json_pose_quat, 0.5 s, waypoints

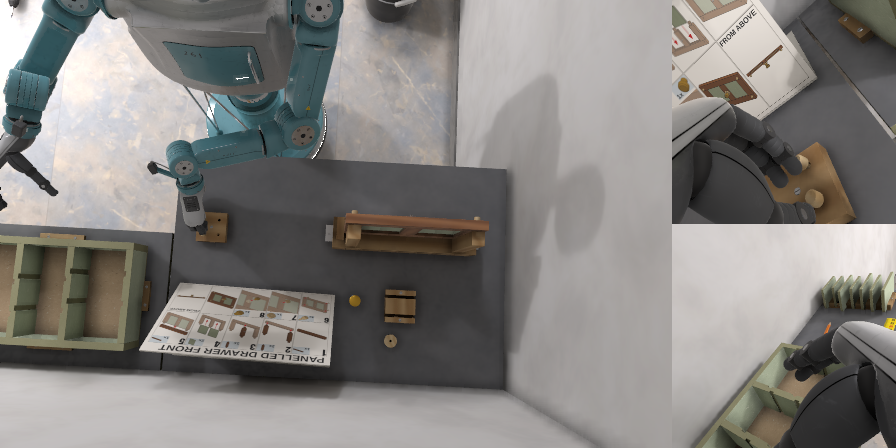R 486 -339 1165, 78 29 -55, 26 -96 -13, 96, tips 15 -12 123, 21 106 124, 4 106 125. L 466 -61 847, 0 0 -100, -99 -17 0, 24, tips 15 -27 124, 24 -66 125, 6 -66 125. Base. Camera 637 298 2244, -12 0 -99, -5 100 0
{"right": {"position": [0.486, -0.339, 1.165], "rotation": [0.120, -0.876, -0.088, -0.460], "gripper": 0.096, "thumb": [0.015, -0.012, 0.123], "index": [0.021, 0.106, 0.124], "middle": [0.004, 0.106, 0.125]}, "left": {"position": [0.466, -0.061, 0.847], "rotation": [0.000, -0.765, 0.644, 0.002], "gripper": 0.024, "thumb": [0.015, -0.027, 0.124], "index": [0.024, -0.066, 0.125], "middle": [0.006, -0.066, 0.125]}, "base": [0.000, 0.000, 0.000]}

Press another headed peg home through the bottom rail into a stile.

{"left": {"position": [0.467, -0.061, 0.838], "rotation": [0.002, -0.765, 0.645, 0.002]}}
